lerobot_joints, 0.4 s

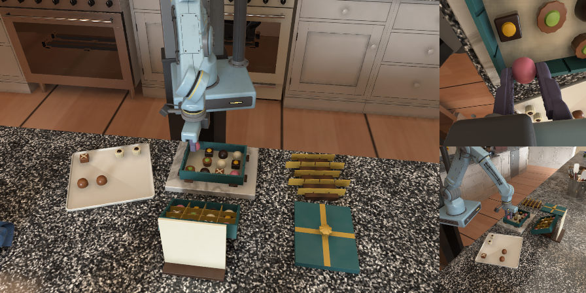R joints 13 32 8 110 -19 44 -86, 532 -55 70, 0 0 -100, 96 -27 0, 26. Torso joints 578. Base. Camera 1369 -103 761, -75 11 -65, 14 99 0
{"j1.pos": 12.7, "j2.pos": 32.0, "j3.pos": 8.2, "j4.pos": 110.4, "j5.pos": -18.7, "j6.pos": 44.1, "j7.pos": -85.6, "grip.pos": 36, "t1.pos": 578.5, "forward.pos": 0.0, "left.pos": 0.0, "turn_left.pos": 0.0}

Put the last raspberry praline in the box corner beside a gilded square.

{"j1.pos": 12.4, "j2.pos": 34.2, "j3.pos": 7.9, "j4.pos": 110.9, "j5.pos": -18.4, "j6.pos": 40.9, "j7.pos": -84.2, "grip.pos": 29, "t1.pos": 578.5, "forward.pos": 0.0, "left.pos": -0.2, "turn_left.pos": 0.0}
